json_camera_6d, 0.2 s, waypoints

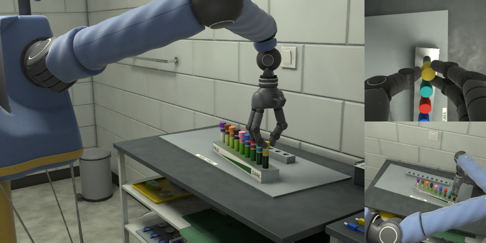R 277 62 1411, 2 98 22, -94 10 -32, 13, tips 0 -16 176, 15 18 177, -15 20 178. Camera 523, -3 -97 -22
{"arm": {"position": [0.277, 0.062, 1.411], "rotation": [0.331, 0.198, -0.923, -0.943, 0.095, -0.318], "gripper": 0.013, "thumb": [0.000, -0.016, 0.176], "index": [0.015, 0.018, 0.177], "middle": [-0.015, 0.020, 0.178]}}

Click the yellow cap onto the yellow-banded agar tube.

{"arm": {"position": [0.278, 0.074, 1.413], "rotation": [0.331, 0.199, -0.922, -0.943, 0.096, -0.318], "gripper": 0.000, "thumb": [0.000, 0.003, 0.168], "index": [0.015, 0.003, 0.172], "middle": [-0.015, 0.001, 0.171]}}
